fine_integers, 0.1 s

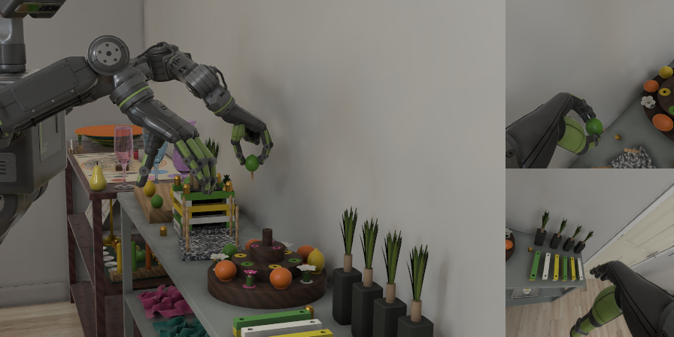R 433 -454 318, 0 0 -100, 98 -22 0, 96, tips 15 -12 123, 21 106 124, 4 106 125, -13 107 122, -28 104 102. L 541 150 247, 5 14 -99, -98 -18 -8, 26, tips 15 -26 124, 24 -67 125, 6 -67 125, -10 -43 56, -22 -42 50. Base. Camera 584 -1655 580, -2 98 -19, 100 2 1
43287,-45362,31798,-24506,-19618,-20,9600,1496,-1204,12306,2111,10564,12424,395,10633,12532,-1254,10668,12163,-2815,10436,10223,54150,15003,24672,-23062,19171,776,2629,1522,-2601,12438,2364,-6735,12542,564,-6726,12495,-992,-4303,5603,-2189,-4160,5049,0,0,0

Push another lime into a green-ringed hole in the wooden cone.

43282,-45381,31784,-24514,-19623,-23,9600,1492,-1200,12307,2112,10562,12425,393,10631,12533,-1256,10666,12164,-2816,10434,10224,54987,9785,23067,-22816,19462,588,1131,1728,-5089,11634,2179,-5423,12142,554,-5632,12093,-1003,-4323,5602,-2151,-4164,5037,-3,9,1
